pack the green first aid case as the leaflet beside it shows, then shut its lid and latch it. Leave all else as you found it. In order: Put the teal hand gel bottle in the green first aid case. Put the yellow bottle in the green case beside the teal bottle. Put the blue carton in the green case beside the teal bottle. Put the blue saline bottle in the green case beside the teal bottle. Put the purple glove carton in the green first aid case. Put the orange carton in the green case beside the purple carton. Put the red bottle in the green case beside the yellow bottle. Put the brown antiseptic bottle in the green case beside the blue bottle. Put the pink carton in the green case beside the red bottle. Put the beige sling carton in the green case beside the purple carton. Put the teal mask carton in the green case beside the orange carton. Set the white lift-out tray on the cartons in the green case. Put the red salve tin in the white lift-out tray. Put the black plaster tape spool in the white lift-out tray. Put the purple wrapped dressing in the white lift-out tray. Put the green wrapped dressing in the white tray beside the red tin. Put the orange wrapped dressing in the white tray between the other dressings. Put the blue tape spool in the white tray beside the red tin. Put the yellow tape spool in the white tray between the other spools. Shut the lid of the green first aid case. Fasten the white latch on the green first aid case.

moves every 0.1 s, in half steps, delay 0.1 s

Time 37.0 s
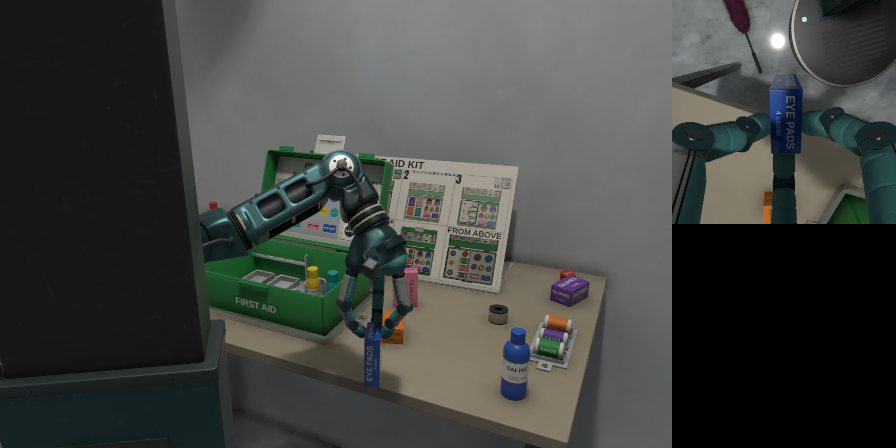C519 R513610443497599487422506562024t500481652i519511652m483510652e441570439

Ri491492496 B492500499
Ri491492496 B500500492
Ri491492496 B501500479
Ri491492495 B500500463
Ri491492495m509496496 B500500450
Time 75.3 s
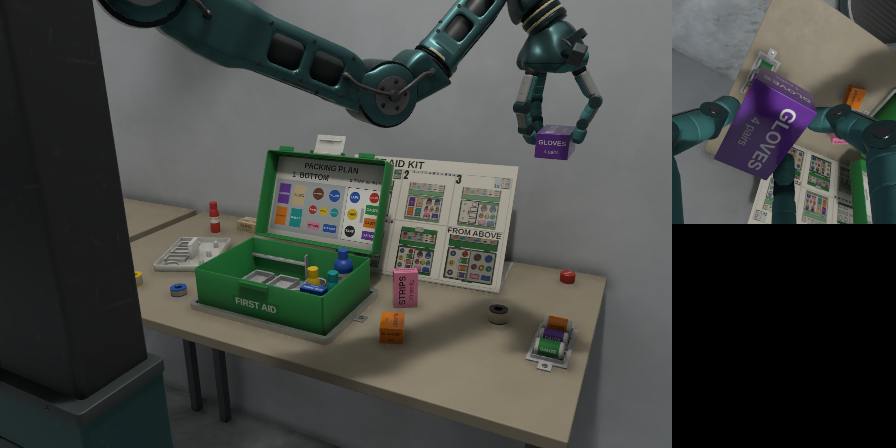C519 R580540471501600500413501548051t500454653i524514652m476514652e515522459

hold
hold
B500500505
B500500513
B500500523
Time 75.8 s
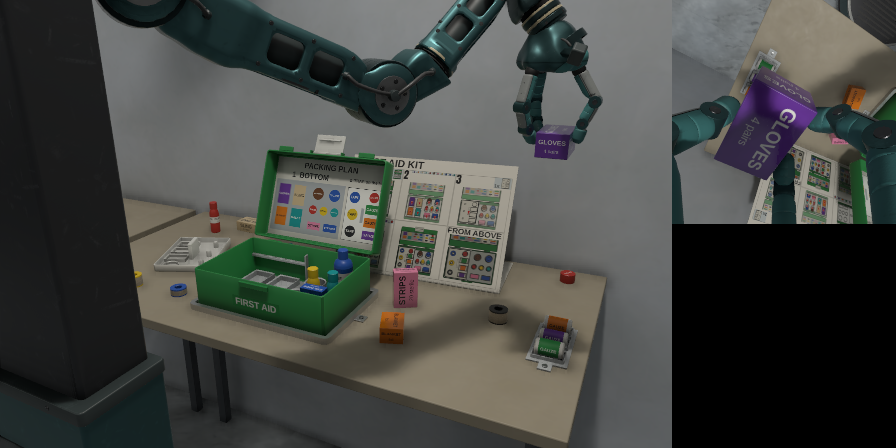C519 R579540472501600501412501547051t500454653i524514652m476514652e515522460

R499500504 B500500533
B500500542
R496498502 B500500550
B500500558
B500500565
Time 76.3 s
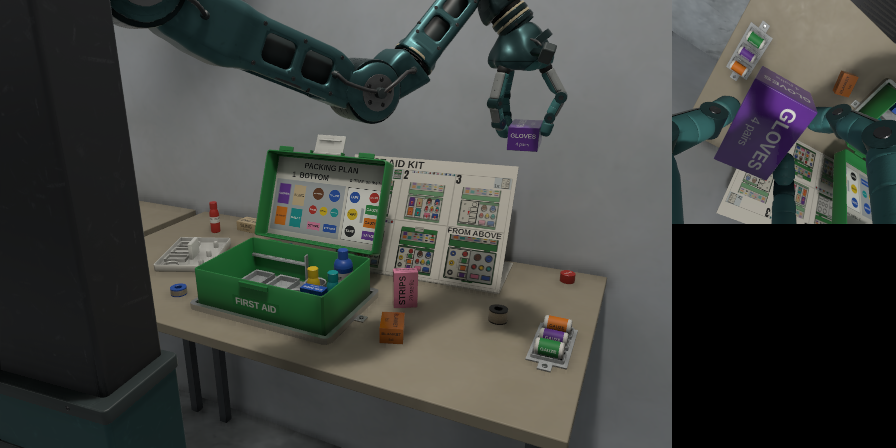C519 R570540492501600501406501535051t500454653i524514652m476514652e506522473

B500500571
B500500575
B500500579
R498498500 B500500583
B500500585
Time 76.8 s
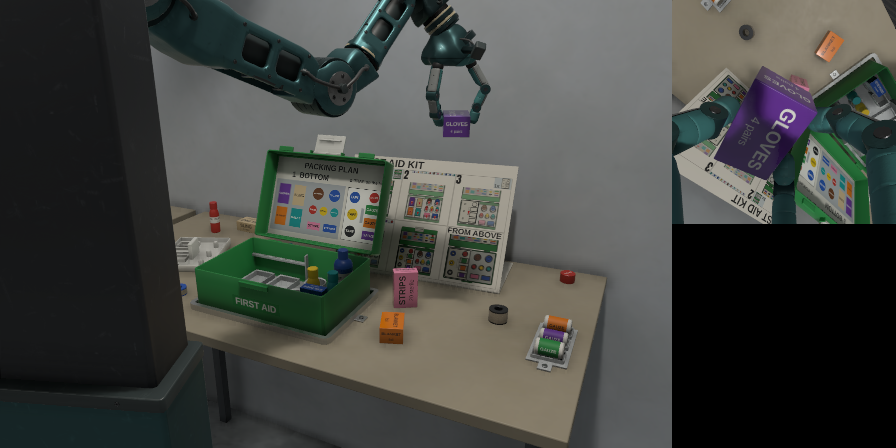C519 R545540525501600501400501509051t500454653i524514652m476514652e487522490

R498500501 B500500586
B500500586
B500500585
B500500582
B500500578
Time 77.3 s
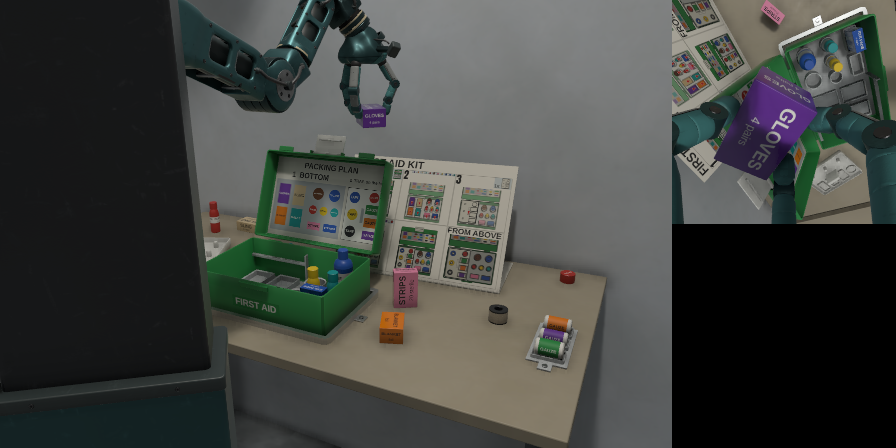C519 R505540554500600501402501478051t500454653i524514652m476514652e461522503

R501498498 B500500573
B500500568
B500500562
B500500554
R501500499 B500500546
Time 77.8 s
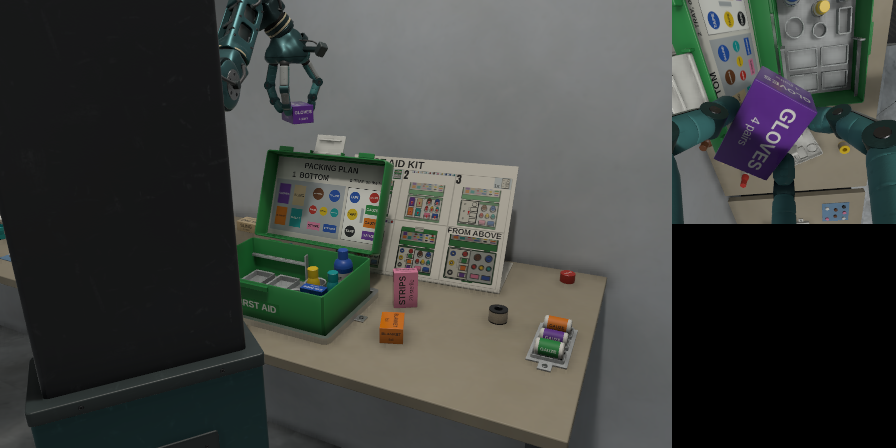C519 R468540567500600501411501455051t500454653i524514652m476514652e439522507

B500500537
B500500529
R504498499 B500500519
B500500510
B503500502
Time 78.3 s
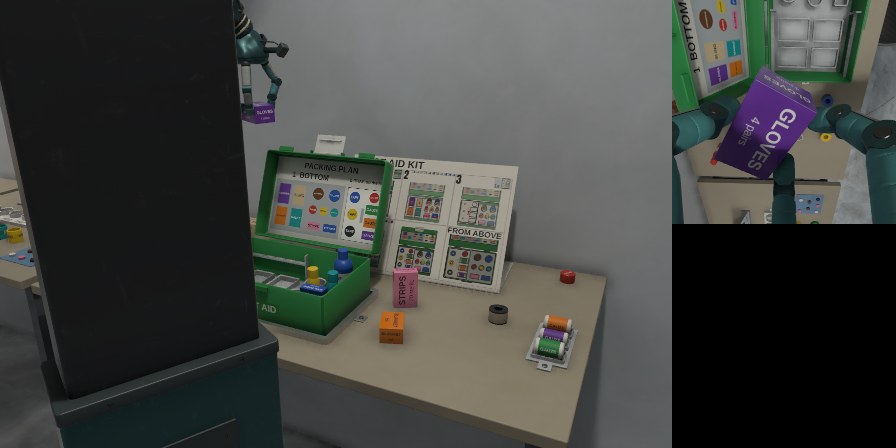C519 R451540569500600501416501445051t500454653i524514652m476514652e431522507

B511500499
B521500499
B531500499
B540500500
B548500500
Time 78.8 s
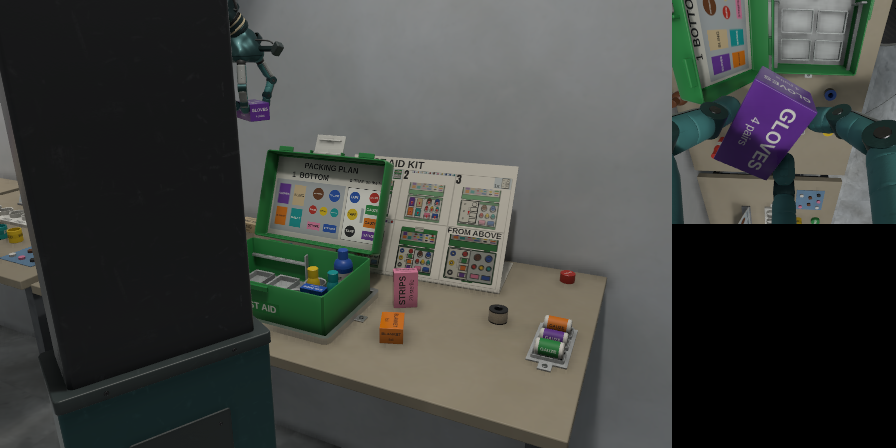C519 R447539577500600501416501445051t500454653i524514652m476514652e424522517

B555500500
B562500500
R500500500 B567500500
B570500500
B571500499
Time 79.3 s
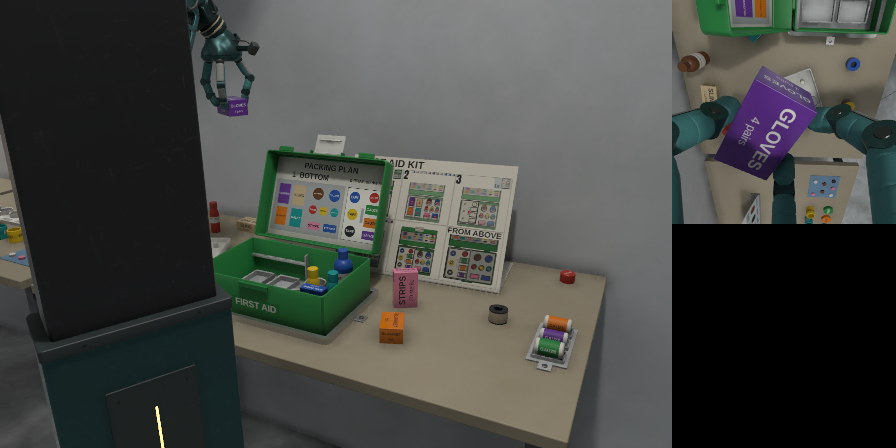C519 R429540603500600501416501445051t500454653i524514652m476514652e407522544

B572500499
B572500500
B569500500
B565500500
B559500500
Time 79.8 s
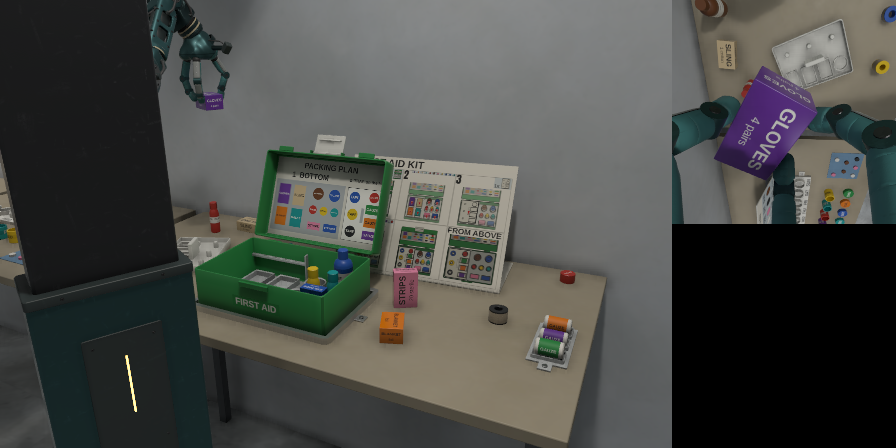C519 R409540634500600501416501445051t500454653i524514652m476514652e387522574

B553500500
B546500500
B538500500
B528500500
B518500500
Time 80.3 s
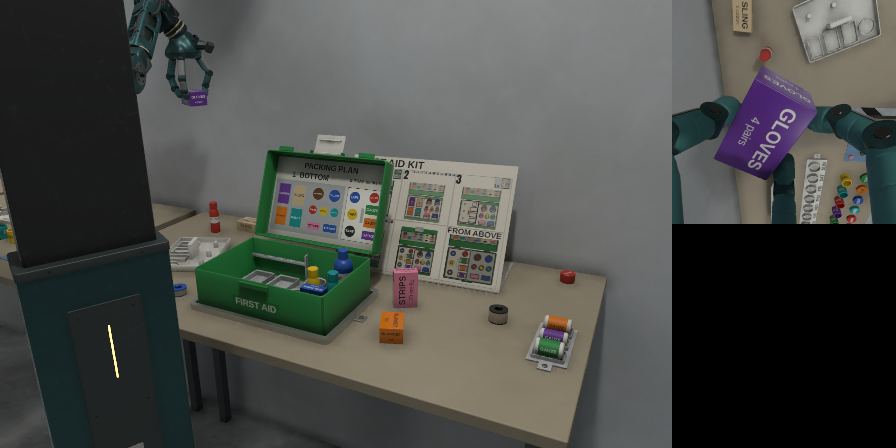C519 R395540655500600501416501445051t500454653i524514652m476514652e374522593

hold
B501500497
B499500492
B500500485
B500500478
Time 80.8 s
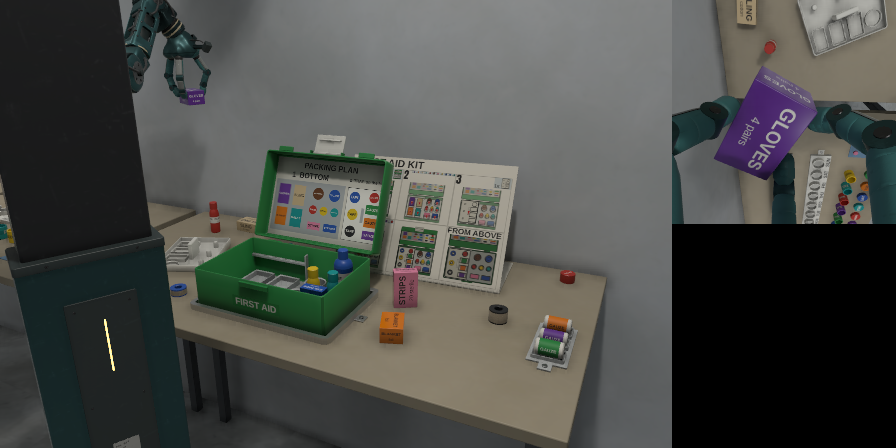C519 R396540656500600501415501447051t500454653i524514652m476514652e375522594

R499502506 B500500471
B500500465
B501500460
R504498496 B500500454
B500500449
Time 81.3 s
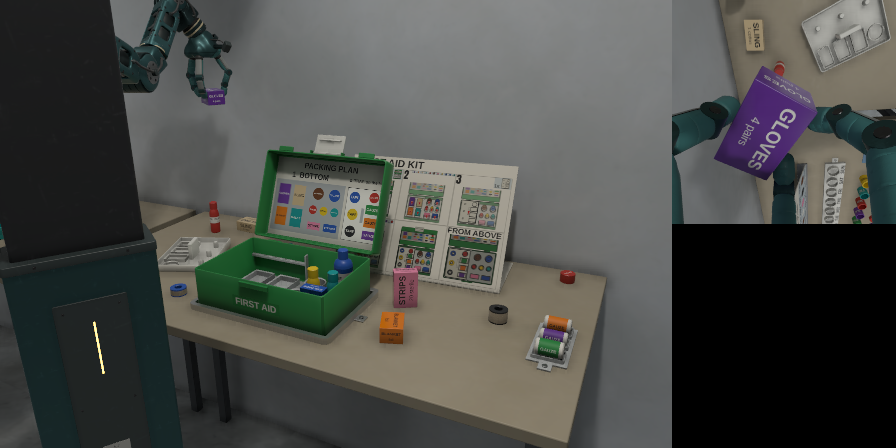C519 R414540654500600501410501457051t500454653i524514652m476514652e387522594

B500500443
B500500438
B500500433
R501500498 B500500430
B500500426
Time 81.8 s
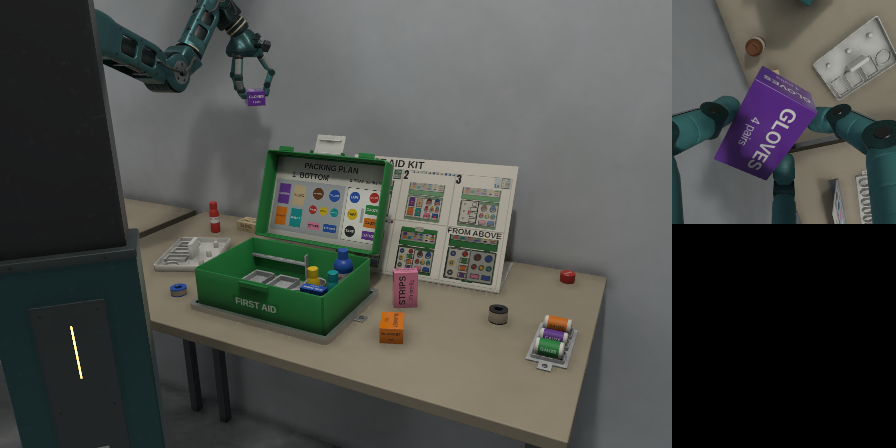C519 R447540641500600501403501478051t500454653i524514652m476514652e408522589

B500500422
B500500419
B500500416
B500500414
B500500412
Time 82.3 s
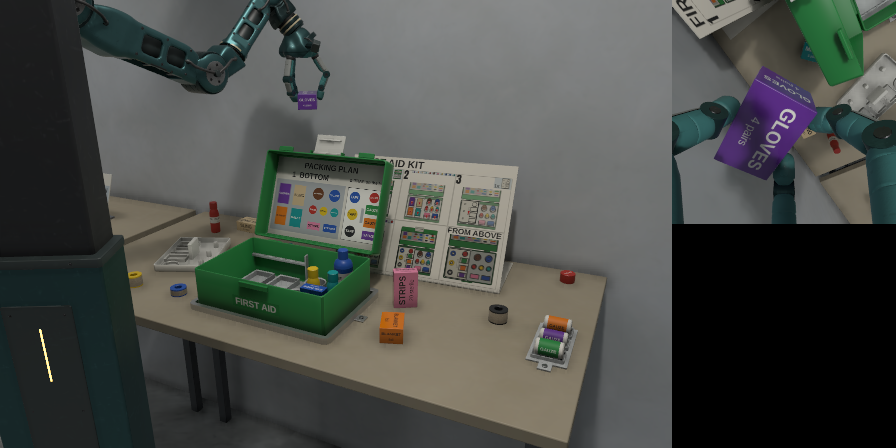C519 R484540615501600501400501506051t500454653i524514652m476514652e432522575

B500500411
B500500410
B500500410
B500500410
B500500411
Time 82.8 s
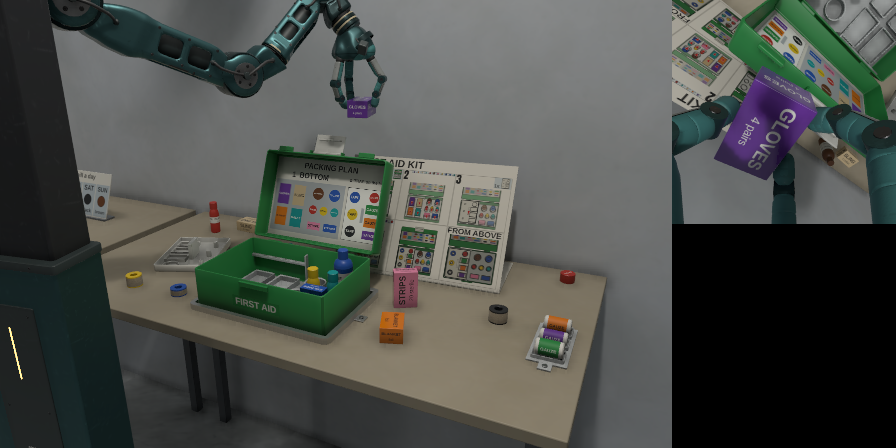C519 R515540575501600501407500538051t500454653i524514652m476514652e453522553

B500500413
B500500415
B500500416
B500500419
B500500422
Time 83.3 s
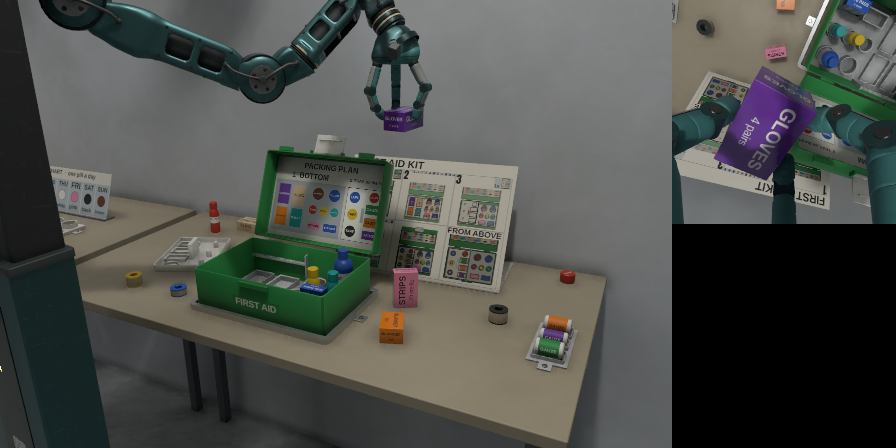C519 R531540529501600500423500564051t500454653i524514652m476514652e465522528

B500500426
B500500430
B500500434
B500500438
B500500444
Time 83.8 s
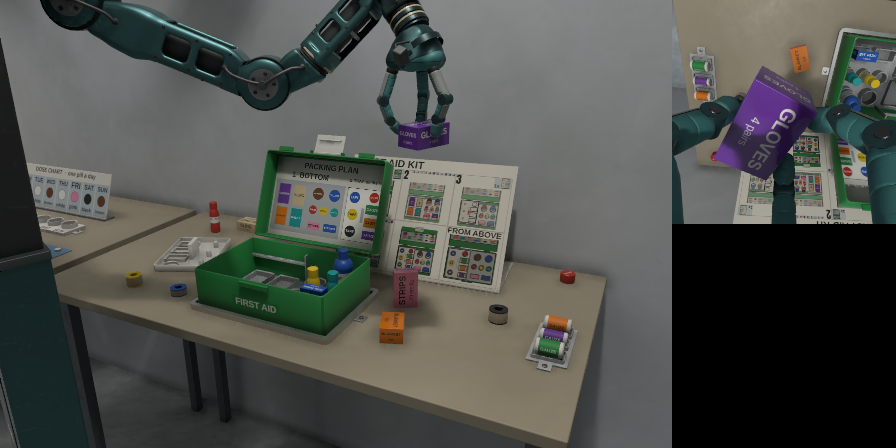C519 R533540488501600500442500582051t500454653i524514652m476514652e469522505

B500500449
R500500503 B500500455
B500500461
B500500467
R500498503 B500500473
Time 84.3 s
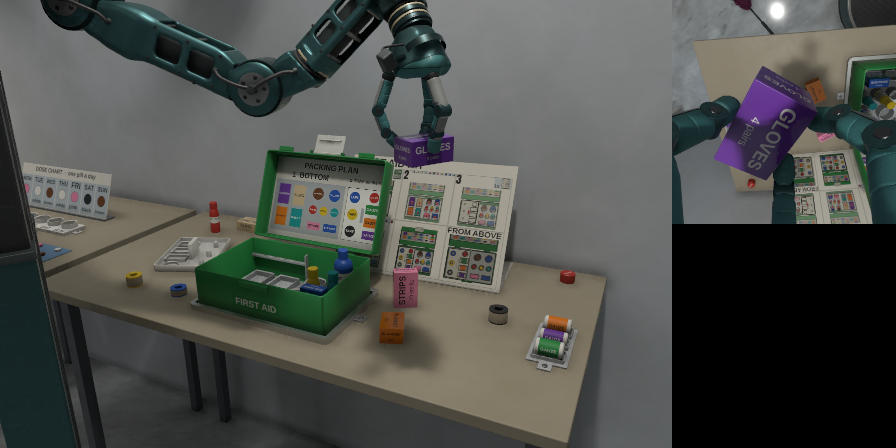C519 R528540462501600500457500590051t500454653i524514652m476514652e469522490

B500500479
B500500486
R500500503 B500500492
hold
hold
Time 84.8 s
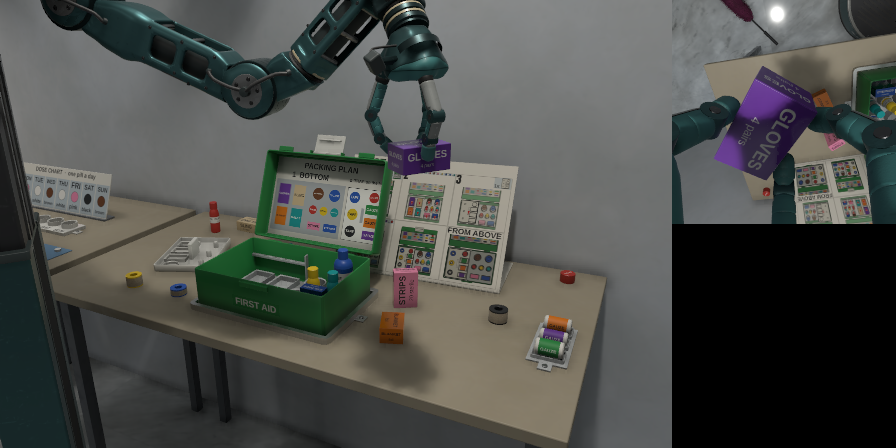C519 R526540454501600500462500592051t500454653i524514652m476514652e468522486

hold
R495510517
R491524537501500501500
R485544565502502504500
R481554585502502504500
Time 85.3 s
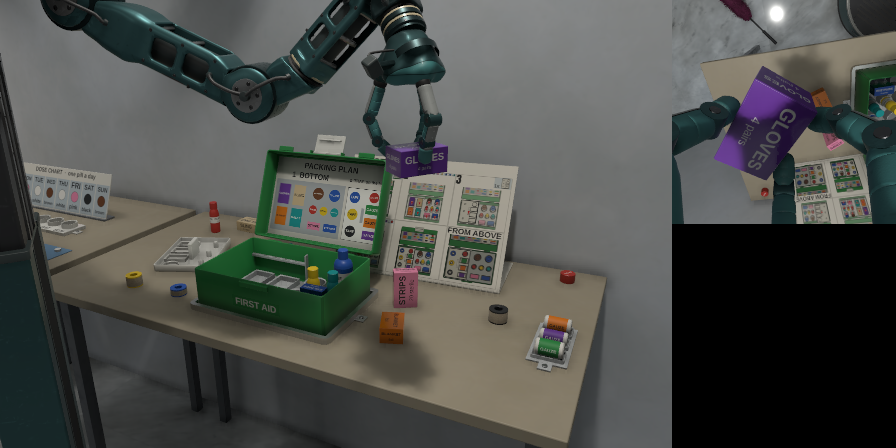C519 R525543459501600500462500593051t500454653i524514652m476514652e467527490

R475564601502498504500
R471568605502496504500
R465570608502496504500
R462568606502496504500
R456566603503494505500
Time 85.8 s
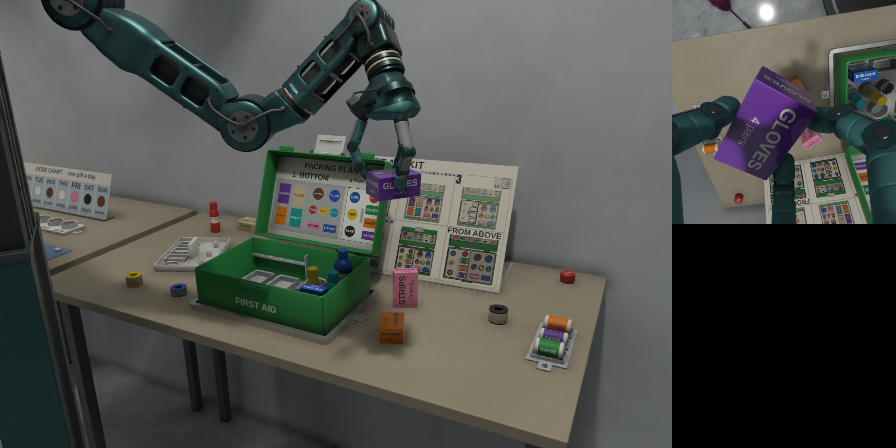C519 R518560485497600501460498592051t500454653i524514652m476514652e458542506

R452564602503492505500
R448564604503490505500
R444562602503486503500
R438558600503482503500
R432556598503480503500
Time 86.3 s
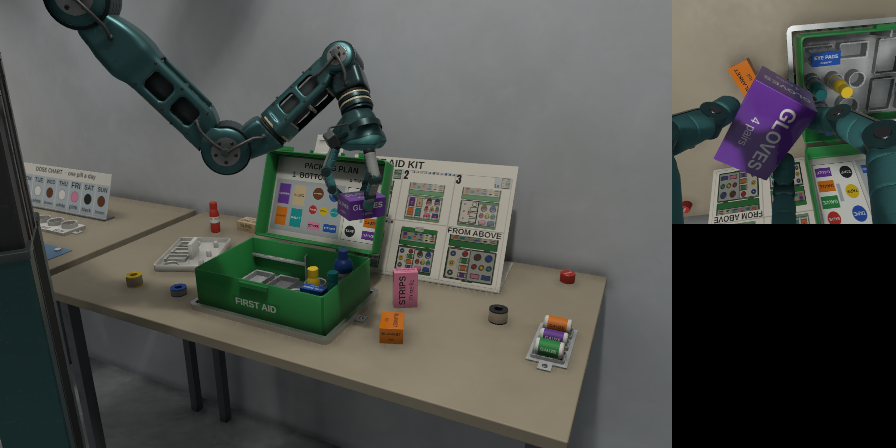C519 R504577512494600503452495588051t500454653i524514652m476514652e443555518

R428554596504478504500
R422550594506476502500
R417546590506474502500
R413542586506474502500
R409540585506474502500
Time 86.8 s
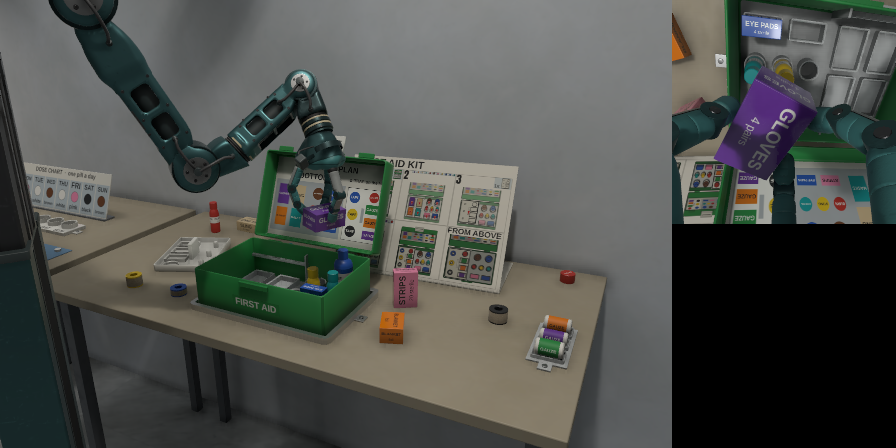C519 R484590536491600504435491575051t500454653i524514652m476514652e424564523

R406538582506474502500
R401536578506474502500
R398534575506474502500
R399538571507476504500
R406542564507478504500
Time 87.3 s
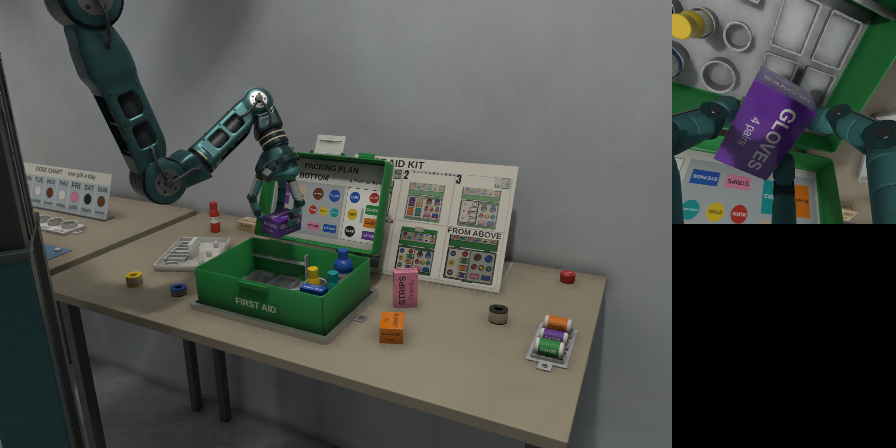C519 R459600557489599506419487558051t500454653i524514652m476514652e407569522

R428548548506482502500
R452554533503486503500
R477568517503492503500
R493578505
R500576500
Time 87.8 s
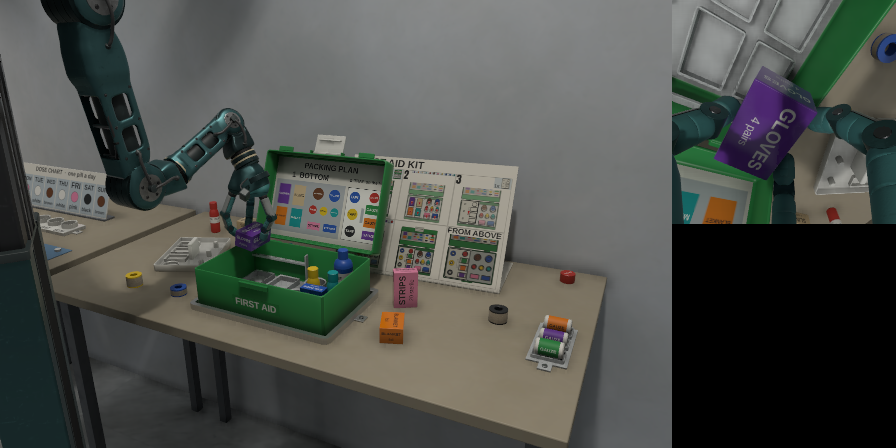C519 R444615567486599508413484546051t500454653i524514652m476514652e400570517

R501566499
R500550500
R500538500
R500520500
hold
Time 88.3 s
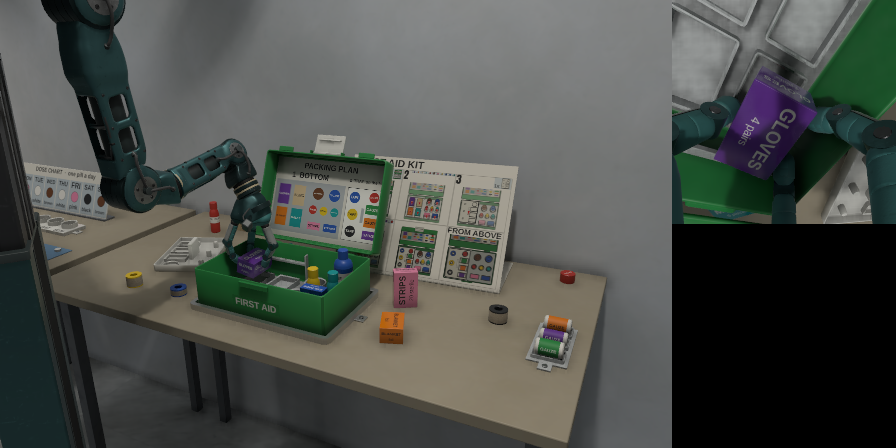C519 R445629567485599508413483546051t500454653i524514652m476514652e400570516

R500500500
hold
R500502500
R500510500
R501518499497498500500
R501520499
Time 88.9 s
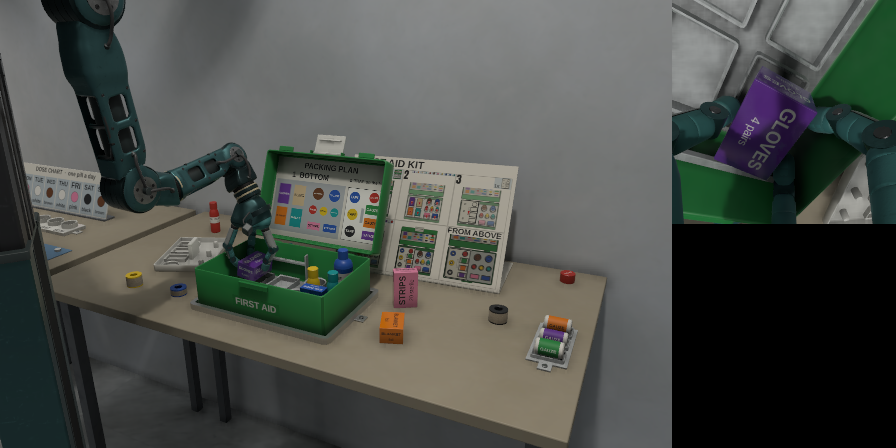C519 R444631566486599508413484546051t500454653i524514652m476514652e400570516

R501518501
R501516501
R500512500
R500508500
hold
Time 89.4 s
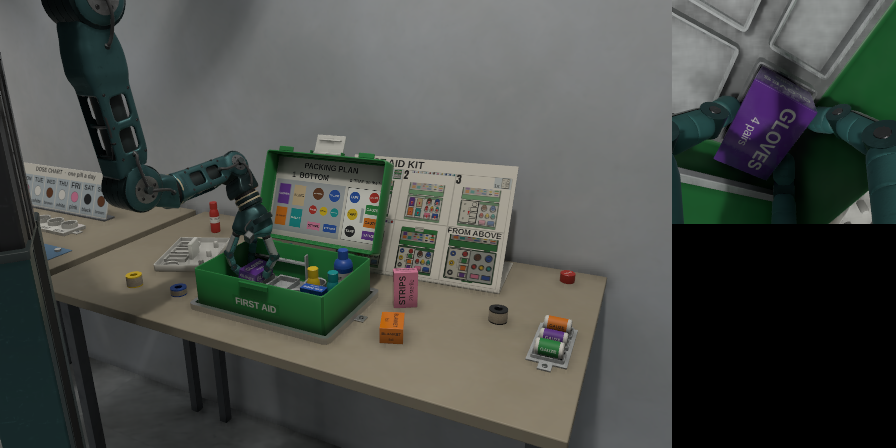C519 R445635566485599507413484546051t500454653i524514652m476514652e400570517

hold
hold
Rt500490500i503502500m497502500
hold
Rt500490500i503501499m498501499
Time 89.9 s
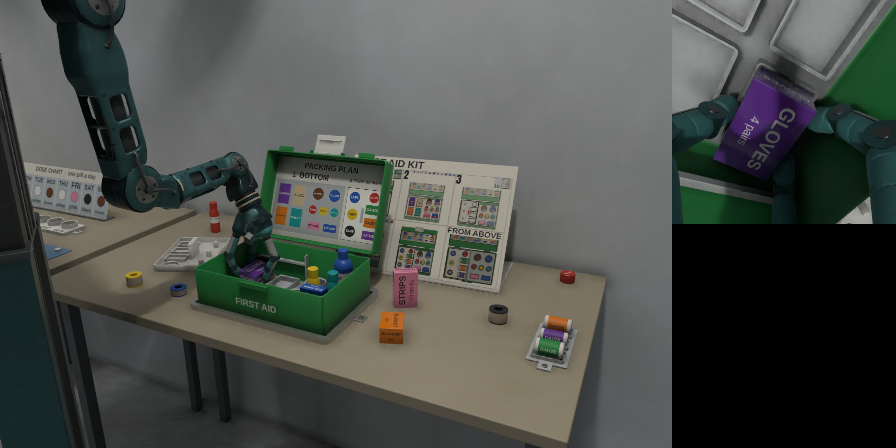C519 R445635567486599507413484546058t500447653i526515652m475515652e400570517

Rt500493500i503502500m497502500
Rt500498500i502501500m499501500
Rt500501500i501500501
hold
hold
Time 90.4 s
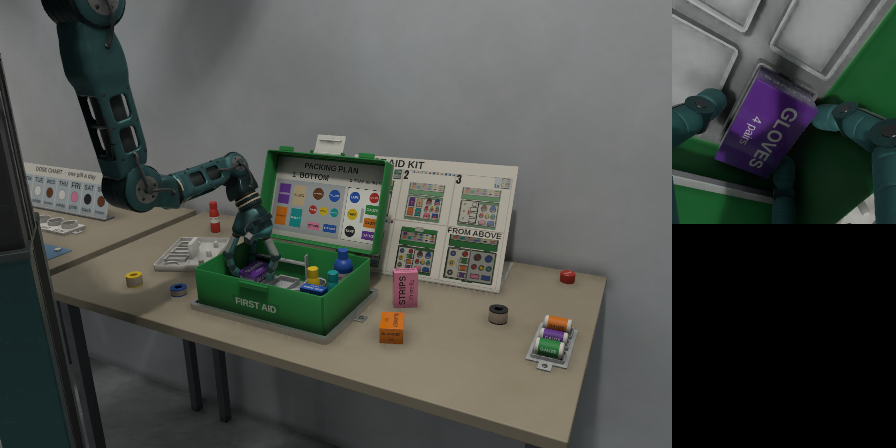C519 R445635567486599507413484546064t500443653i528516653m473516652e400570517

hold
R500482500
R500462500
R500440500
R499428499t500501500
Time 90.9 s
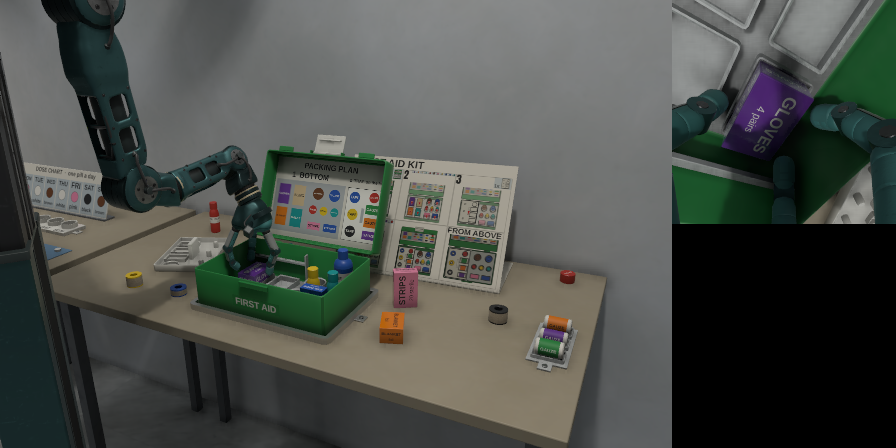C519 R445628567486599507413484546064t500444653i528516653m473516652e400570516

R500420500t500502499m499500500
R505420497
R525434490500498503500i501500499
R547454483499492504500
R576468471496484507500
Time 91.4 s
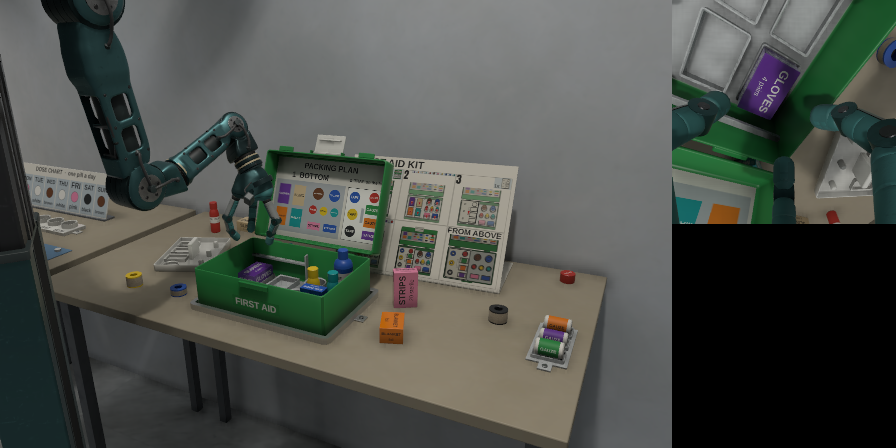C519 R451610564484598506411483543063t500446652i528516652m472516652e403569519

R598474462496474507500
R609480452499466504500
R612484447500460500500
R608490438499460492500
R605494433499466486500
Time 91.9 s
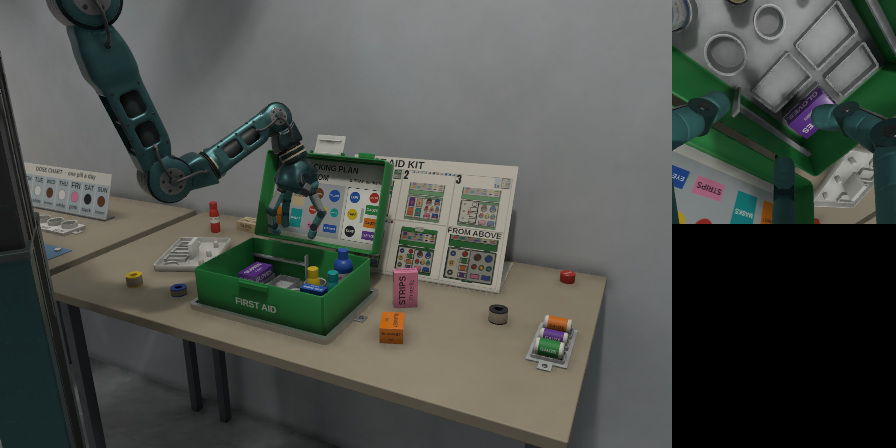C519 R476605552481598500403481516063t500446652i528516652m472516652e417566522

R598502426502482483500
R594508421505500486500
R588514415512522489500
R585520410515536492500
R580528407509534492500
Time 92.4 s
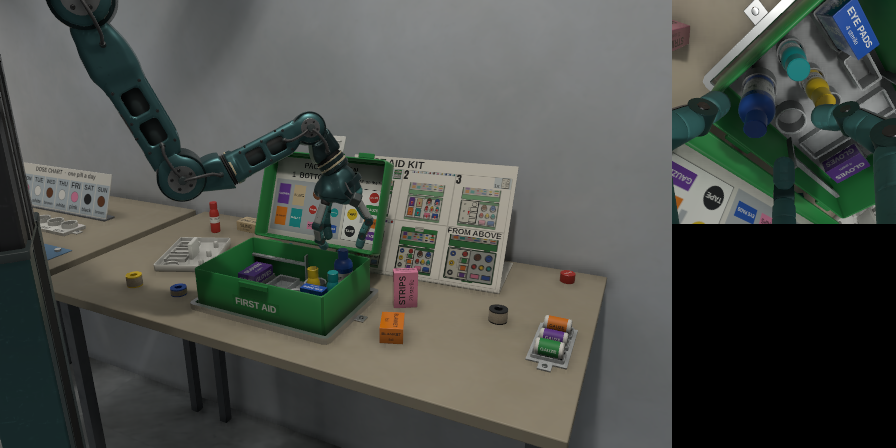C519 R501608531491599507403490521063t500446652i528516652m472516652e426564516

R574536408502522491500
R567546410495504490500
R560552414490488491500
R550558429487478491500
R537558447488476492500
